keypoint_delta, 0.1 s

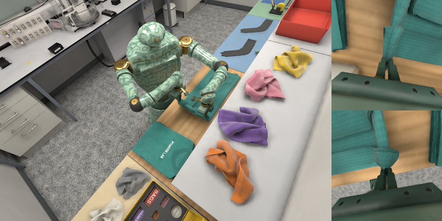R -20 928 720, 0 100 1, -62 1 -78, 7. L 144 929 577, 1 100 0, 62 -1 78, 9. Base. Camera 1054, -10 82 56, 99 12 0

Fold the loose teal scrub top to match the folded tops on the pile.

R512477515497501495503500502 L512476515497501497502501504 B500500500
